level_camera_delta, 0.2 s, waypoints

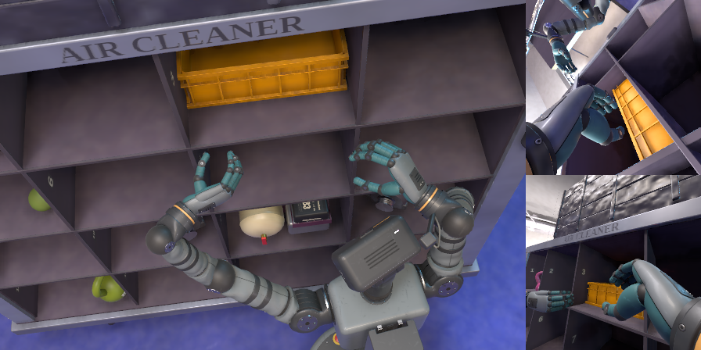R 93 1268 638, -88 33 33, -10 -83 55, 42, tips 15 18 124, 21 76 125, 4 75 125, -12 76 122, -28 78 109. L -205 1348 715, 7 -10 99, -100 -8 6, 39, tips 15 -20 124, 21 -74 126, 4 -74 126, -13 -74 122, -27 -76 110. Camera 1787, -7 89 45, 100 8 0

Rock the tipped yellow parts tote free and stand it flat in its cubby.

done
